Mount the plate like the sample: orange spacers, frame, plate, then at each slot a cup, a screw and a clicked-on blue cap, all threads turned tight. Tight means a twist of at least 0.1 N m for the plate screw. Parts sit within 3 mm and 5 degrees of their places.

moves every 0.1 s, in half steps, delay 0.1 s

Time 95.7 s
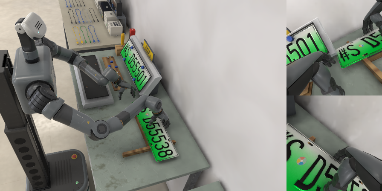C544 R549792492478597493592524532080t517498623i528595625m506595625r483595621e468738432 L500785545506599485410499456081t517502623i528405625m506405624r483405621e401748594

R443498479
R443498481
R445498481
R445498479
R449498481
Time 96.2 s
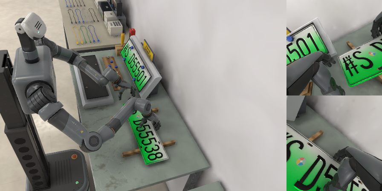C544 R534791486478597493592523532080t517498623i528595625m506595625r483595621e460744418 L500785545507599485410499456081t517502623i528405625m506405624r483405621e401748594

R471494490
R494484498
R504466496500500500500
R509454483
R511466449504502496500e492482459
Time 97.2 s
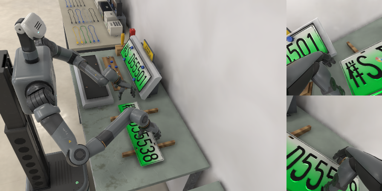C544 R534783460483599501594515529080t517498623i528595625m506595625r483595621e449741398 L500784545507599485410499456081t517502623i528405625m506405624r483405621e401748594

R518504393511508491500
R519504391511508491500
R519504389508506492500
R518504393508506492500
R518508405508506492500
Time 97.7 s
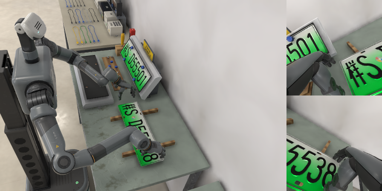C544 R539784431492599511597506524080t517498623i528595625m506595625r483595621e437737385 L500784545507599485410499456081t517502623i528405625m506405624r483405621e401748594

R515510421506504494500
R509514448504502496500
R504518474502502498500
R500514492
hold
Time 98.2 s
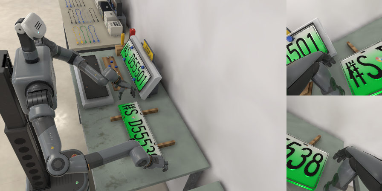C544 R541788416496599516598501522080t517498623i528595625m506595625r483595621e433735382 L500785545507599485410499456081t517502623i528405625m506405624r483405621e401748594

hold
hold
hold
R504512506 L500516498
R507526512500498500500 L498532496
R507530516 L498542496500498500500
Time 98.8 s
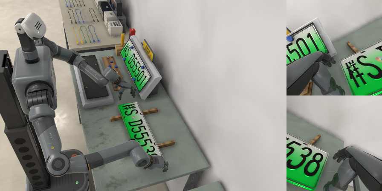C544 R542789416496599516598500522080t517498623i528595625m506595625r483595621e433736382 L500786545507599485410499456081t517502623i528405625m506405624r483405621e401749594

R505524516 L500538494
R499514516 L501524490
R495506516 L503508486
R493502514 L505502484
R495500512 L505500486
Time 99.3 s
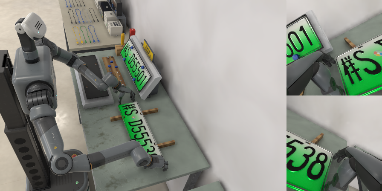C544 R543794420496599516597501523080t517498623i528595625m506595625r483595621e434739385 L500793542507599485411499455081t517502623i528405625m506405624r483405621e400752591

R497500510
R497500510 L503498490t502500500
Rt503499501 Lt503500500
hold
Rt504499500 Lt504500500
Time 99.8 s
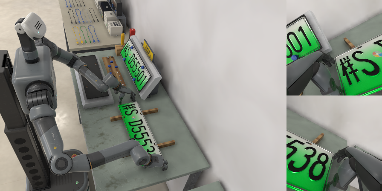C544 R542794421496599515598501522080t514498624i528595625m506595625r483595621e434739385 L500794541507599486411499454080t515502623i528405625m506405624r483405621e401752590

Rt505500500
Rt503504501i500497501m500498500 Lt505500500
Rt503512501i500493501m500496500 Lt505500501
Rt502514501i499492501m500496500 L500498492t505501501
R498500504t502508501i500495500m500499500 L498498498t506501501i500501499
R500500500t502496500i500501500m500502500 L496498506i500500499e495494510
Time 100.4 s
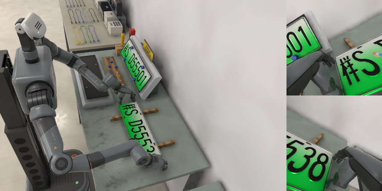C544 R542794421496599515598501522068t515507624i528591625m506592625r483595621e434739385 L500794541506599486411499454080t515502624i528405625m506405624r483405621e401752590

R502500494t501489499i500505499m500504500 L495496510e495492512
R502500492t501489498 L495492514i500499500
R505498490t501492499i500504500 L495478512
R505498490t500497500i500501500 L496464508t498499500
R502500492 L492448502t496499499
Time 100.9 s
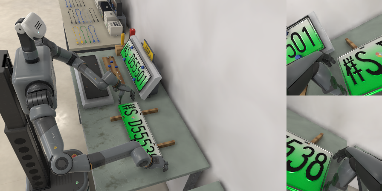C544 R543794419496599516597501523081t517498623i528596625m506595625r483595621e435739385 L499790544507599485411500455081t521503624i528405624m506405624r483405621e400751593

Rt500501500 L484438501
L467436518500500502500
L449444541502502506500e465472542
R498498502 L440468565502504508500e445466551
L437490580501504510500e425464550
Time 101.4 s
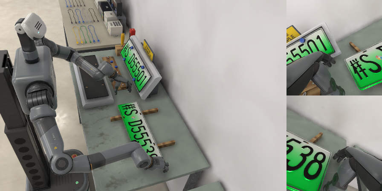C544 R543794418496599516597501523080t517498624i528595625m506595625r483595621e435739385 L491775550505599486410498456080t517502623i528405624m506405624r483405621e396746599

L437500584501504510500e417460545
L437500584501506510500e415452543
L437502582501506510500e416446537
L437502584502504508500e416438531
L437502584502504508500
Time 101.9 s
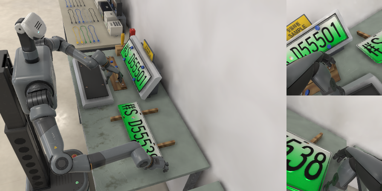C544 R543794419496599516597501523080t517498624i528595625m506595625r483595621e435739385 L473775573496599487409491460080t517502623i528405624m506405624r483405621e374734611

L435502584501504510500
L435500584501504510500
L435500584503504510500
L437500584504504508500e440422494
L437502584502504508500e441444486
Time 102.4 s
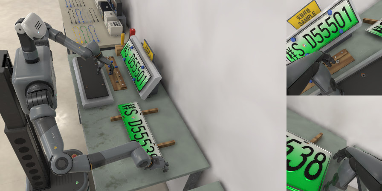C544 R543794419496599516597501523080t517498624i528595625m506595625r483595621e435739385 L456775596487599489408484464080t517502623i528405624m506405624r483405621e353712615

L437502584501504510500e445468483
L439502583503504510500e445496479
L443500575504504508500e453508479
L452500563502504506500e467504484
L467500544502502506500e483504491
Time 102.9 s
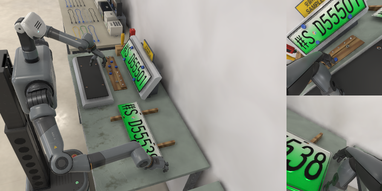C544 R543794419496599516597500523080t517498624i528595625m506595625r483595621e435738385 L441775615480598491408478467080t517502623i528405624m506405624r483405621e338706611

L480500527e492500496
L491500512e496500498
L498500504
hold
hold
hold
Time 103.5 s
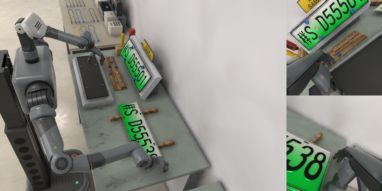C544 R543794419496599516597501523080t517498624i528595625m506595625r483595621e435739385 L436775622478597492408476468080t517502623i528405624m506405624r483405621e335706609

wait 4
L503508490
L505516482
L503520478
L503520478
L501516480
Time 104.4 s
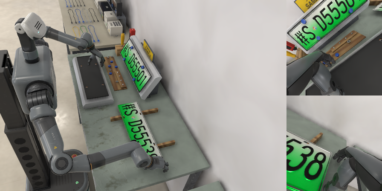C544 R543794419496599516597501523080t517498624i528595625m506595625r483595621e435739385 L436778619477597492408476468080t517502623i528405624m506405624r483405621e336706609

L499512484
L497508490
L494504496
L494500498
L496500500
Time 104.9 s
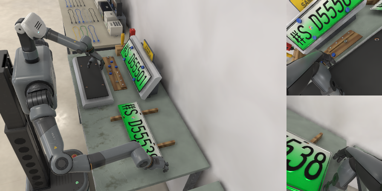C544 R543794419496599516597501523080t517498624i528595625m506595625r483595621e435739385 L436781615478597492408476468080t517502623i528405624m506405624r483405621e336707609

L496500500
L496502500
L496502498
hold
L496500500
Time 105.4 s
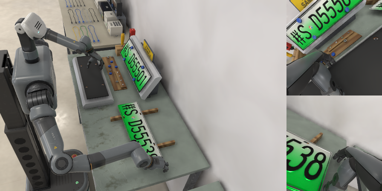C544 R543794419496599516597501523080t517498624i528595625m506595625r483595621e435739385 L435781615478597492408476468080t517502623i528405624m506405624r483405621e335708609

L496500500
L500500500
L504500500
L508498502
L510496505
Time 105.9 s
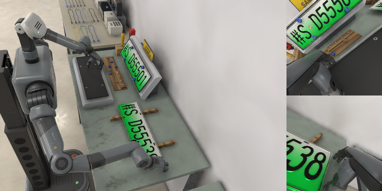C544 R543794419496599516597501523080t517498624i528595625m506595625r483595621e435739385 L435781615478597492408476468080t517502623i528405624m506405624r483405621e335708609

L508488504
L508478502500502500500
L506476500
L504478500500500500500
L502488500
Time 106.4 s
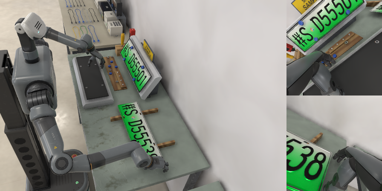C544 R543794419496599516597501523080t517498624i528595625m506595625r483595621e435739385 L437777616478597492408476469080t517502623i528405624m506405624r483405621e336707610

hold
hold
hold
hold
L511498487500500498500
L524498469500498496500e521486511
